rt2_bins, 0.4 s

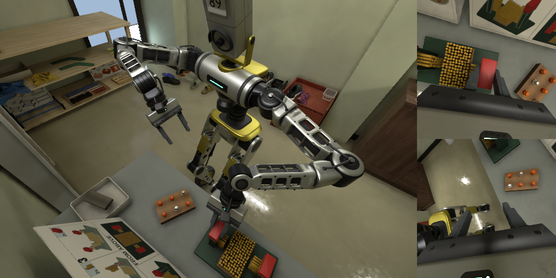R 349 55 246, -17 52 -84, 97 -4 -23, 70. L 434 364 112, 44 12 -89, 24 -97 -2, 29. Base. Camera 611 479 754, -48 -49 -73, -74 67 4

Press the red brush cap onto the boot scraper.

0 128 128 128 128 128 128 93 128 128 121 126 126 128 255 128 128 128
